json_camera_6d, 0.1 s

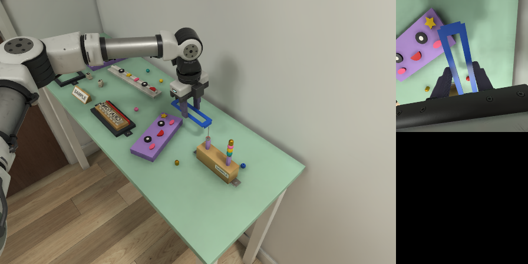R -23 -70 834, 2 68 73, 72 -51 46, 41. Base. Camera 629, 1 -70 -71
{"arm": {"position": [-0.023, -0.070, 0.834], "rotation": [-0.690, -0.525, 0.499, 0.724, -0.514, 0.460], "gripper": 0.041}, "base": [0.000, 0.000, 0.000]}

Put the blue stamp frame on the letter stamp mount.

{"arm": {"position": [-0.091, -0.079, 0.841], "rotation": [-0.690, -0.524, 0.500, 0.724, -0.522, 0.452], "gripper": 0.031}, "base": [0.000, 0.000, 0.000]}
